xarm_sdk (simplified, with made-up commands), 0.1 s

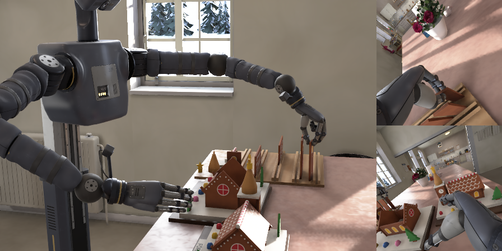R 533 -234 1024, 13 89 -44, 98 -4 20, 96, tips 15 -12 123, 21 106 124, 4 106 125, -13 107 122, -28 104 102. L 719 385 1052, 0 0 -100, -99 -15 0, 5, tips 15 -35 124, 25 -53 126, 6 -56 125, -10 -40 66, -22 -39 59. Base. Camera 1211 -1238 1480, -51 83 -22, 85 52 -2
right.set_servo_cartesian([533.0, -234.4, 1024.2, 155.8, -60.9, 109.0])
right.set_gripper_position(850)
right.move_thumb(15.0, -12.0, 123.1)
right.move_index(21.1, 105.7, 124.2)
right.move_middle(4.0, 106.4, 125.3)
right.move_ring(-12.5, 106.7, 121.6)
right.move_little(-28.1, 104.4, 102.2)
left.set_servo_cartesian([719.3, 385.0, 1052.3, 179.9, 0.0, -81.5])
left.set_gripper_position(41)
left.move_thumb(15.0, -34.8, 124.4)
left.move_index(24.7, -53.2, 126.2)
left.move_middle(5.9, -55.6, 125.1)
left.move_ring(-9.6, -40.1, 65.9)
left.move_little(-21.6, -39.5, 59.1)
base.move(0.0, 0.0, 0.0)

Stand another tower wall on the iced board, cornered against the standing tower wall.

right.set_servo_cartesian([533.0, -234.6, 1024.1, 155.8, -60.9, 109.0])
right.move_index(21.1, 105.6, 124.3)
right.move_ring(-12.6, 106.7, 121.6)
left.set_servo_cartesian([719.2, 385.1, 1052.0, 179.9, 0.0, -81.5])
left.set_gripper_position(0)
left.move_thumb(15.0, -33.7, 124.1)
left.move_index(23.4, -53.2, 124.8)
left.move_middle(6.0, -51.6, 125.1)
left.move_ring(-9.7, -40.7, 65.5)
left.move_little(-21.4, -39.5, 58.8)
